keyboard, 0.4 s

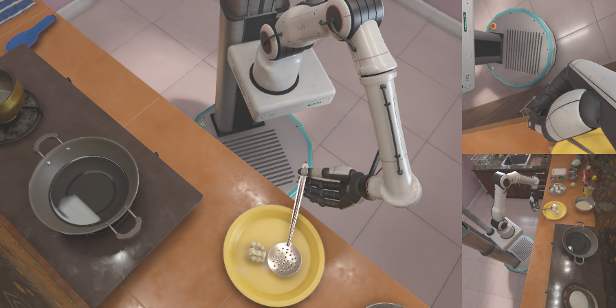R 283 1033 497, -88 35 32, 42 88 20, 0, tips 22 57 176, 29 75 178, 6 76 177, -17 75 171, -38 73 154. Camera 1122, 6 88 47, 100 -6 0

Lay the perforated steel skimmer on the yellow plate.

> d14 f23 s4 i1 q1 j12 ring -1 2 0
